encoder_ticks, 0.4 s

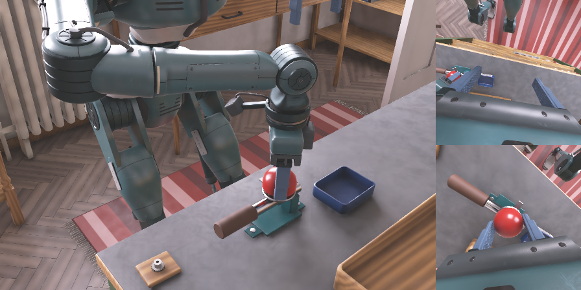R joints 84 25 -92 89 -95 85 -163, 484 -81 92, 0 0 -100, -74 67 0, 58. L joints 115 51 -86 128 -63 98 -100, 310 168 291, 0 0 -100, 0 100 0, 110. Torso joints 364. Base. Camera 896 -541 586, -65 51 -57, 62 79 0
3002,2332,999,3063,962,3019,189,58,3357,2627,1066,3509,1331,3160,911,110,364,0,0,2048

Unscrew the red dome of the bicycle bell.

3004,2331,1001,3062,964,3022,188,73,3356,2627,1066,3509,1330,3160,911,110,364,0,0,2048
